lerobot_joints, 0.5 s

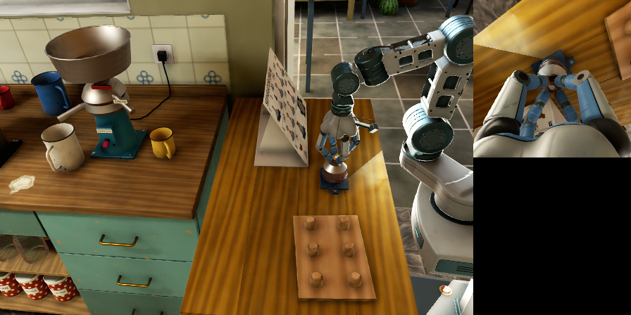R joints 51 -59 -13 130 0 63 -14, 408 -92 961, 0 0 -100, 93 38 0, 23, tips 0 -20 157, 19 0 156, 0 21 157, -19 0 156. Torso joints 547. Base. Camera 442 922 1769, 21 -75 -63, -97 -22 -7
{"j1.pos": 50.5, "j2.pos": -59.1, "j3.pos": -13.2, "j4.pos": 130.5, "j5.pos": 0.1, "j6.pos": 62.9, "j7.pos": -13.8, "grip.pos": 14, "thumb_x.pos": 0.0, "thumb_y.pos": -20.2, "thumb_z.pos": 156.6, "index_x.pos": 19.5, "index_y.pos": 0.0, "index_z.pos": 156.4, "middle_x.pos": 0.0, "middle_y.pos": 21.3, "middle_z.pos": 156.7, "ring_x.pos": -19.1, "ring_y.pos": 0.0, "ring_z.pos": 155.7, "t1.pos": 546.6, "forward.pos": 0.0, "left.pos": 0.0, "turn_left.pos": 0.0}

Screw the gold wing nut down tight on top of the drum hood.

{"j1.pos": 50.6, "j2.pos": -59.1, "j3.pos": -14.6, "j4.pos": 127.3, "j5.pos": 0.2, "j6.pos": 67.5, "j7.pos": -17.5, "grip.pos": 23, "thumb_x.pos": 0.0, "thumb_y.pos": -32.5, "thumb_z.pos": 156.9, "index_x.pos": 31.2, "index_y.pos": 0.0, "index_z.pos": 156.6, "middle_x.pos": 0.0, "middle_y.pos": 33.1, "middle_z.pos": 157.2, "ring_x.pos": -30.9, "ring_y.pos": 0.0, "ring_z.pos": 156.6, "t1.pos": 546.6, "forward.pos": 0.2, "left.pos": 0.0, "turn_left.pos": 0.0}
